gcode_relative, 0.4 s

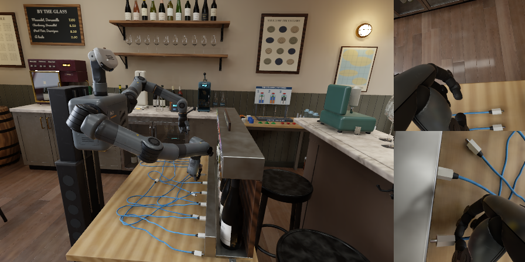R 540 130 27, 25 59 -76, -46 -62 -63, 0, tips 16 35 108, 24 52 109, 6 45 63, -14 43 56. L 428 469 182, 36 -48 -80, 41 -69 60, 11, tips 17 -27 107, 26 -65 109, 6 -44 75, -13 -40 67. Base. Camera 601 -997 636, -7 96 -28, 100 8 2

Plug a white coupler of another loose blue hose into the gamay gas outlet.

T1 G91 G1 X15.0 Y0.4 Z2.0 A1.5 B-1.6 C-0.8 S0.0
T2 G91 G1 X0.0 Y0.0 Z0.0 A0.0 B0.0 C0.0 S11.3
